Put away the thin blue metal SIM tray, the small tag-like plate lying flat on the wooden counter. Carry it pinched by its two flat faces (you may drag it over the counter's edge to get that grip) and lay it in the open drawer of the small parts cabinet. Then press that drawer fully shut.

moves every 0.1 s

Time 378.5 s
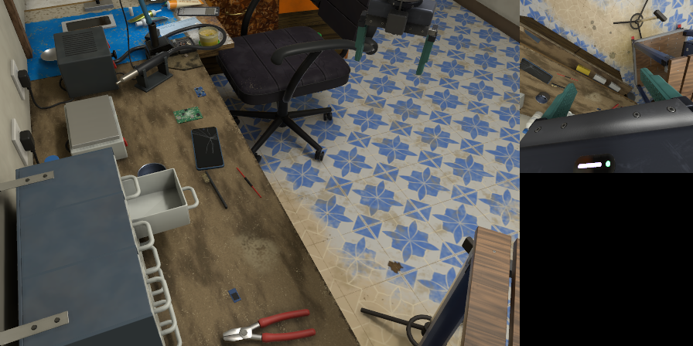C546 R562626446500600500592500460110e639514363

R500500500500500500460
R497503497500500501460
R491508492501499502460
R481516483502498505500
R472524474502498507460
R465530467503497510460
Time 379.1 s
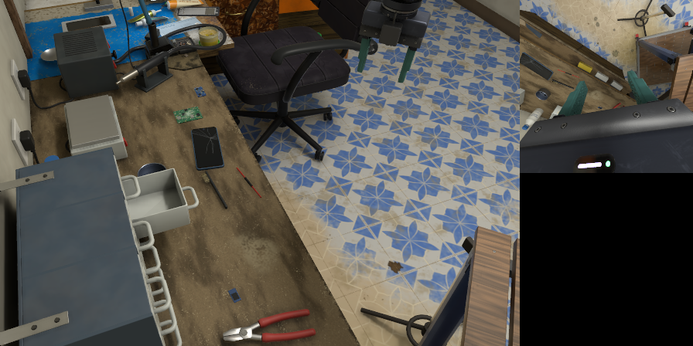C546 R558630443497600501592504461070e639514363

R461534463503497511460
R459535462503497511460
R459536462503497511460
R458537461503497511478
R459537462504497512500
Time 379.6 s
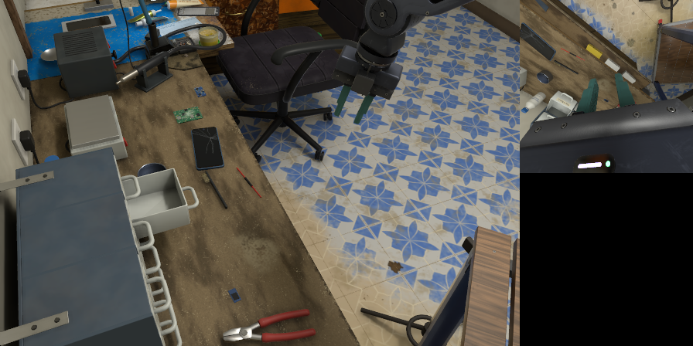C546 R540646426480598505592521466026e634515362

R458536462504497512500
R459536461504496512500
R459536461503496511500
R459536461503496511500
R459536462503497511500
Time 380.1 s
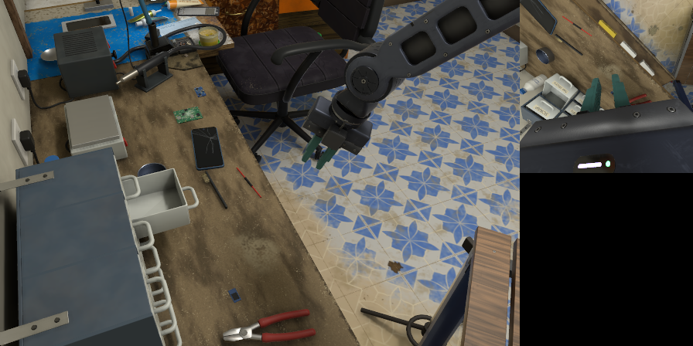C546 R523661409464593509589537472021e624519364

R459536462503497512500
R459536462503497512500
R460537461503497512500
R460537461504497511500
R460537461504497511500
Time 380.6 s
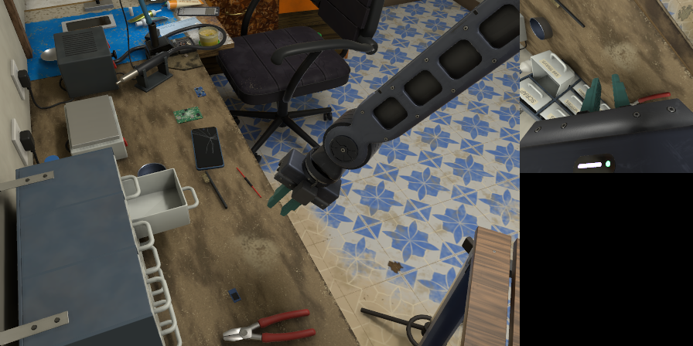C546 R506677393449585511582552478021e610528367

R459536461504496511500
R460536462503496512500
R461535463503497511500
R463534464503497511500
R468529469503497509500
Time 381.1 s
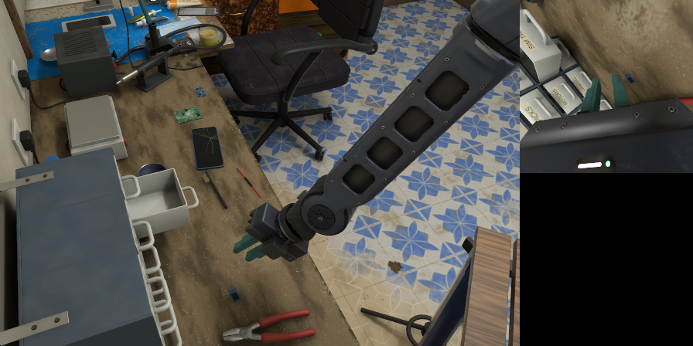C546 R489692377436575512574566485021e593541368

R476522477502498507500
R485513486501499505500
hold
hold
hold
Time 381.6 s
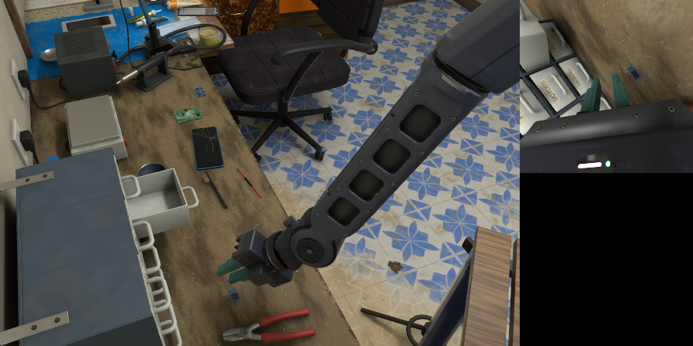C546 R482698371430571512569571487021e586548368

R500502500
R500509499e494505498
R500518498500499500500
R501523496
R501524498
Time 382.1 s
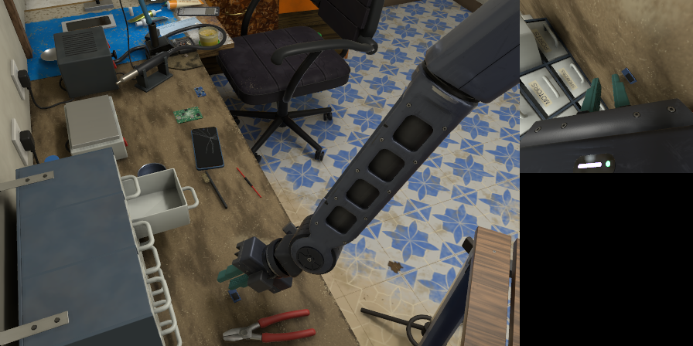C546 R482703370430571512569571488021e584551369

R501520498
R500514500
R500511500
R500509501500499499500
R500508504500497499500
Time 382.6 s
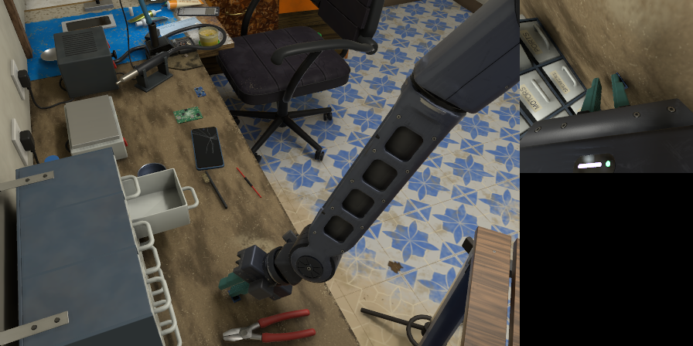C546 R482708370430571511570571488019e581555371

R500507510500494499500
R500506519500490499500
R501506528500487499500
R503507534501483499500e526520563
R504508538501480499500e534527574
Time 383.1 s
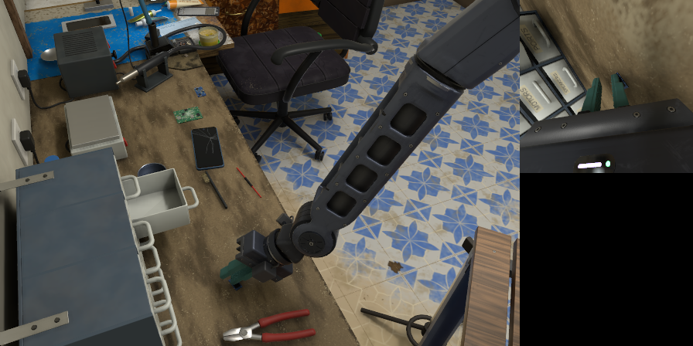C546 R483708377429571499571571500019e587559386

R505508540501479499500
R506509541500479498500
R508508540501479498500
R509508541501479498500
R511508541501479499500
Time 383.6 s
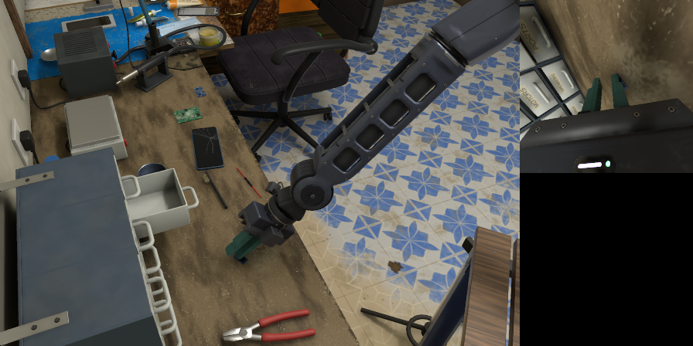C546 R485708392434571478568570522018e609576421

R512508543501478499500
R515508545501477499500
R518508545501476499500
R521508544501476499500
R524507542501476499500e538570525
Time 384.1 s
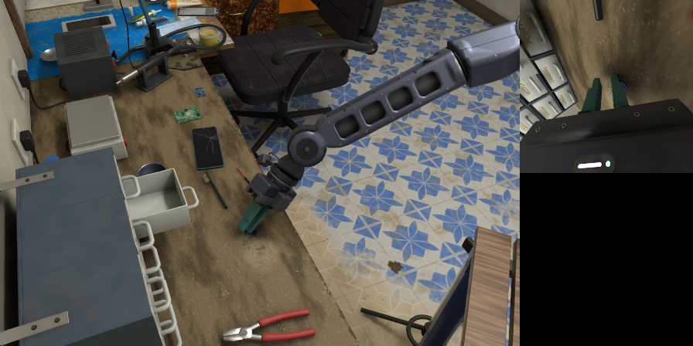C546 R490708407443572459559570541018e636612448

R527507540502476499500e529557516
R530507537502476499500
R532507532502477499500
R531507526501479499500
R528507521501482498500
